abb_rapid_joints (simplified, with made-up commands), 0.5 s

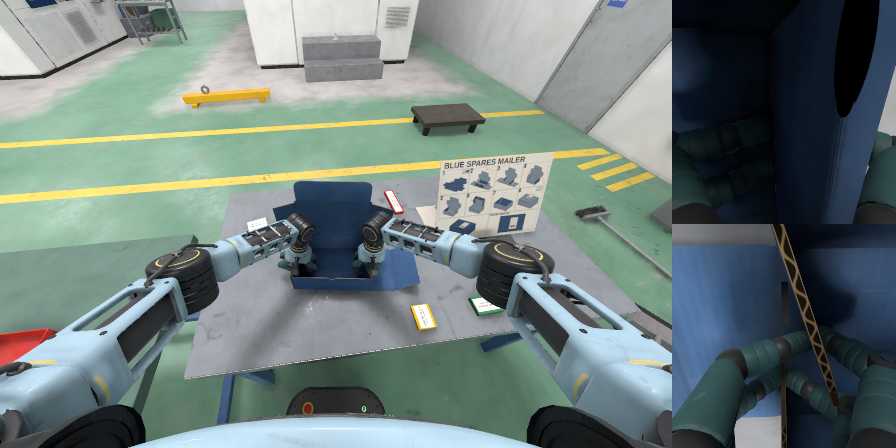R joints 60 18 -92 60 70 -66 -42, 511 -111 16, 0 1 -100, 3 100 1, 0, tips 18 13 120, 19 28 130, -19 6 125, -19 -8 125. L joints 57 11 -86 47 61 -74 -50, 514 134 0, -4 15 -99, 4 99 15, 10, tips 19 12 106, 19 -14 105, -19 -15 107, -19 12 106. Torso joints 811. Base. Head 0 50. Camera 125 -2 707, 64 0 -77, 0 -100 0
T_ROB_R: MoveAbsJ [60.3,18.0,-92.0,59.9,70.3,-66.2,-42.0], v10, fine, tool0;
T_ROB_R: g_MoveTo 0.0;
T_ROB_R: Set_thumb [18.2,13.1,120.3];
T_ROB_R: Set_index [18.6,28.0,129.8];
T_ROB_R: Set_middle [-18.6,6.3,124.6];
T_ROB_R: Set_ring [-18.6,-8.0,124.6];
T_ROB_L: MoveAbsJ [56.5,10.7,-86.2,47.2,61.3,-73.9,-50.1], v10, fine, tool0;
T_ROB_L: g_MoveTo 9.7;
T_ROB_L: Set_thumb [18.6,11.9,105.8];
T_ROB_L: Set_index [18.6,-14.0,104.7];
T_ROB_L: Set_middle [-18.6,-14.8,107.3];
T_ROB_L: Set_ring [-18.6,12.4,105.7];
Set_torso [810.7];
Set_base [0.0,0.0,0.0];
Set_head [0.1,50.0];

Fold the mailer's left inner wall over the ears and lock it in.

T_ROB_R: MoveAbsJ [60.2,17.3,-92.2,58.8,70.1,-66.3,-42.2], v10, fine, tool0;
T_ROB_R: Set_thumb [18.5,21.1,112.9];
T_ROB_R: Set_index [18.6,16.0,127.4];
T_ROB_R: Set_middle [-18.6,-2.0,120.4];
T_ROB_R: Set_ring [-18.6,0.5,120.6];
T_ROB_L: MoveAbsJ [56.5,11.3,-84.7,46.6,63.4,-74.0,-51.7], v20, fine, tool0;
T_ROB_L: g_MoveTo 10.2;
T_ROB_L: Set_thumb [18.6,11.4,105.0];
T_ROB_L: Set_index [18.6,-13.3,104.8];
T_ROB_L: Set_middle [-18.6,-15.5,107.3];
T_ROB_L: Set_ring [-18.6,10.1,105.0];
Set_torso [809.7];
Set_base [0.0,0.1,0.0];
